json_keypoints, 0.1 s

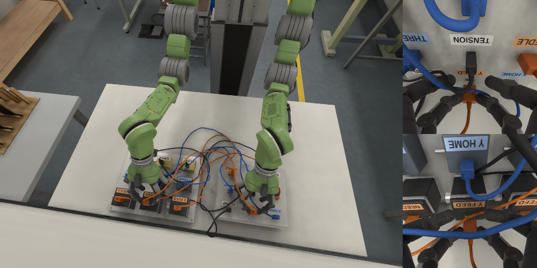R 781 -247 932, 50 1 -87, 1 100 1, 36, tips 18 -26 131, 18 26 131, -18 16 147, -18 -16 146. L 762 95 922, 50 -1 -87, 1 100 -1, 36, tips 18 26 130, 18 -26 131, -18 -16 147, -18 16 147. Base. Camera 864 -43 1580, -46 -9 -89, -14 99 -3
{"right": {"points": [721.1, -247.6, 1035.7, 780.6, -274.8, 931.3, 781.4, -219.1, 932.1], "thumb": [18.4, -25.8, 130.7], "index": [18.4, 25.8, 130.8], "middle": [-18.4, 16.2, 146.7], "ring": [-18.4, -15.9, 146.5]}, "left": {"points": [702.6, 96.9, 1026.1, 762.6, 123.4, 921.8, 762.2, 67.2, 922.5], "thumb": [18.4, 26.1, 130.4], "index": [18.4, -26.1, 130.9], "middle": [-18.4, -16.4, 146.8], "ring": [-18.4, 15.6, 146.5]}, "base": [0.0, 0.0, 0.000]}

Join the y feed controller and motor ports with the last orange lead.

{"right": {"points": [721.6, -247.0, 1032.5, 781.1, -274.2, 928.1, 781.9, -218.4, 929.0], "thumb": [18.4, -25.7, 131.1], "index": [18.4, 26.1, 130.6], "middle": [-18.4, -8.1, 135.1], "ring": [-18.4, 7.9, 135.4]}, "left": {"points": [702.6, 97.9, 1022.0, 763.0, 123.8, 917.7, 762.7, 67.8, 918.7], "thumb": [18.4, 25.9, 130.9], "index": [18.4, -26.3, 130.7], "middle": [-18.4, 7.7, 135.9], "ring": [-18.4, -8.8, 134.9]}}
